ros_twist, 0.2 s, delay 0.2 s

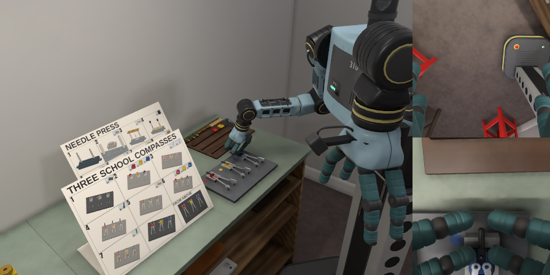R 334 -382 30, 16 -20 -97, -77 -64 0, 10, tips 19 -13 109, 19 13 109, -19 14 109, -19 -13 109. L 352 448 468, 0 0 -100, 0 -100 0, 112, tips 19 66 131, 19 -66 131, -19 -66 131, -19 66 131. Base. Camera 622 794 814, -12 -85 -51, -98 17 -5

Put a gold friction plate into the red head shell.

right_twist: {linear: {x: 0.072, y: -0.132, z: 0.047}, angular: {x: -0.11, y: -0.14, z: 0.00}}
right_gripper: {position: 0.015}
right_thumb: {thumb_x: 0.000, thumb_y: -0.023, thumb_z: 0.000}
right_index: {index_x: 0.000, index_y: 0.020, index_z: 0.001}
right_middle: {middle_x: 0.000, middle_y: 0.016, middle_z: 0.001}
right_ring: {ring_x: 0.000, ring_y: -0.021, ring_z: 0.000}
left_twist: {linear: {x: 0.000, y: 0.000, z: 0.000}, angular: {x: 0.00, y: 0.00, z: 0.00}}
left_gripper: {position: 0.112}
left_thumb: {thumb_x: 0.000, thumb_y: 0.000, thumb_z: 0.000}
left_index: {index_x: 0.000, index_y: 0.000, index_z: 0.000}
left_middle: {middle_x: 0.000, middle_y: 0.000, middle_z: 0.000}
left_ring: {ring_x: 0.000, ring_y: 0.000, ring_z: 0.000}
cmd_vel: {linear: {x: 0.000, y: 0.000}, angular: {z: 0.00}}
